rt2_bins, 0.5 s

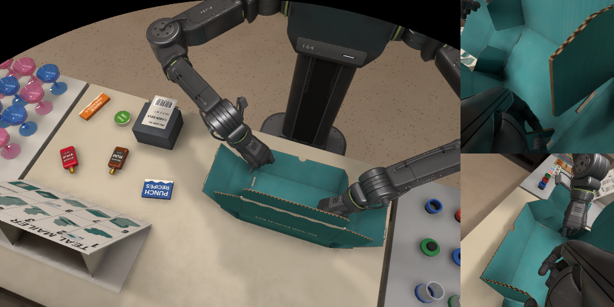R 458 -109 110, -18 -12 -98, 17 97 -15, 21, tips 13 16 90, 14 61 91, 6 37 62, -9 33 56, -18 33 50. L 541 130 24, 30 20 -93, -8 98 18, 0, tips 14 -28 90, 17 -39 90, 6 -37 53, -9 -37 47, -19 -36 42. Base. Camera 903 -6 942, -45 -18 -87, -34 94 -2

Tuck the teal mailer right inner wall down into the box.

0 127 129 105 127 128 128 220 129 132 128 129 123 128 128 128 128 128 128 128 128 128 128 128 128 128 128 128 128 255 128 128 128 128 128 128 128 128 128 128 128 128 128 128 128 128 128 128
